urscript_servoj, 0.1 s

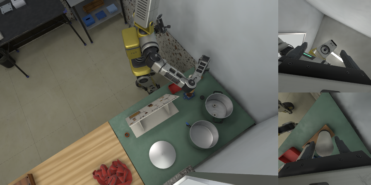R joints 67 49 -86 96 -106 78 -32, 447 -234 83, 0 0 -100, 99 -16 0, 66. L joints -31 -3 7 128 -28 82 3, 219 149 366, 10 -47 88, -10 87 47, 110. Torso joints 463. Base. Camera -82 -913 1525, -1 40 -92, 97 -20 -10
servoj([1.1751, 0.8477, -1.5086, 1.6735, -1.8581, 1.3616, -0.5592]) # right
rq_move(103) # right
servoj([-0.5492, -0.0499, 0.1172, 2.2297, -0.4800, 1.4346, 0.0557]) # left
rq_move(0) # left
set_torso([0.463])
set_base([0.000, 0.000, 0.0000])

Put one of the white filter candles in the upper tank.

rq_move(170) # right
set_base([0.000, 0.000, -0.0001])
